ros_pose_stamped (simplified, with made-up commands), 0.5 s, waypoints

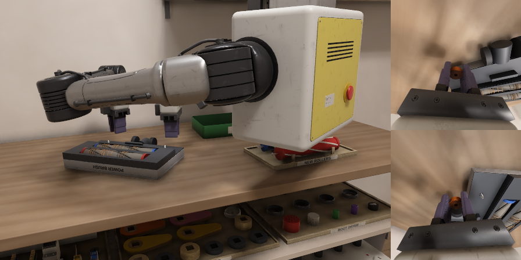R 389 39 68, 0 1 -100, -58 81 0, 23. L 576 111 68, -1 0 -100, -99 15 1, 23. Base. Camera -332 734 352, 64 -72 -27, -75 -66 -3
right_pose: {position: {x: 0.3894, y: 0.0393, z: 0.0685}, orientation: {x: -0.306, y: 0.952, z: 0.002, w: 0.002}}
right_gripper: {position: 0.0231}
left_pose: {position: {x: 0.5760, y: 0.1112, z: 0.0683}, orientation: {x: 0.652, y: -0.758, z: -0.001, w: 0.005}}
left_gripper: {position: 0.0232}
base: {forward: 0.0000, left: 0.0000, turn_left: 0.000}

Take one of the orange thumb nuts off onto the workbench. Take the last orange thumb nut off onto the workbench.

right_pose: {position: {x: 0.3953, y: 0.0252, z: 0.0159}, orientation: {x: -0.267, y: 0.964, z: 0.002, w: 0.001}}
right_gripper: {position: 0.0004}
left_pose: {position: {x: 0.5827, y: 0.0979, z: 0.0157}, orientation: {x: 0.619, y: -0.786, z: 0.002, w: 0.003}}
left_gripper: {position: 0.0003}
base: {forward: 0.0003, left: 0.0001, turn_left: 0.000}
